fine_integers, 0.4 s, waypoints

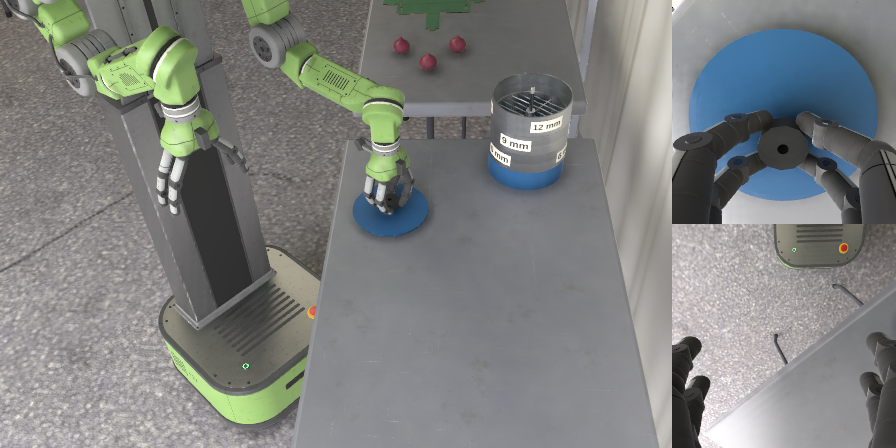R 342 -184 319, 0 0 -100, 0 100 0, 126, tips 18 -74 147, 18 74 147, -18 74 147, -18 -74 147. L 392 212 31, 1 0 -100, 0 100 0, 18, tips 18 17 146, 18 -17 146, -18 -19 146, -18 17 146. Base. Camera 1269 -616 1132, -57 44 -69, 68 73 -10
34213,-18431,31887,0,-31401,-2,12610,1842,-7384,14667,1842,7366,14673,-1842,7366,14673,-1842,-7365,14673,39155,21181,3068,8,31355,-12,1755,1816,1672,14587,1842,-1683,14639,-1842,-1856,14602,-1842,1695,14646,0,0,0

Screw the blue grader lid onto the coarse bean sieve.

34226,-18423,31888,-1,-31391,-22,12610,1842,-7381,14669,1842,7362,14675,-1842,7362,14675,-1842,-7362,14675,39211,21200,3657,7,31355,-7,0,1816,-828,13287,1842,1748,12645,-1842,1602,12734,-1842,-1768,12662,-6,6,0
